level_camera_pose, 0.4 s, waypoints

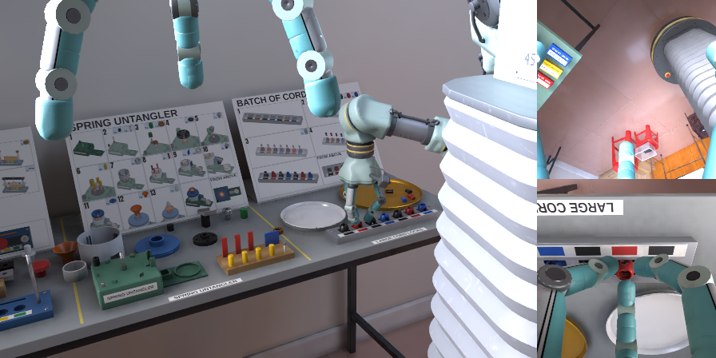R 185 506 1101, 0 100 0, -100 0 10, 17, tips 0 -17 146, 14 8 146, -14 8 146. L -49 56 316, 0 100 0, -15 0 99, 142, tips 0 82 147, 71 -41 147, -71 -41 147. Base. Camera 553, -2 34 94, 100 5 0
R546627525500600500400500510017t500500500i500500500m500500500 L488514329500600500485500599142t500500500i500500500m500500500 B500500500

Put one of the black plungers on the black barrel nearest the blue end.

R550620531500600500401500512019t500499500i502501500m498501500
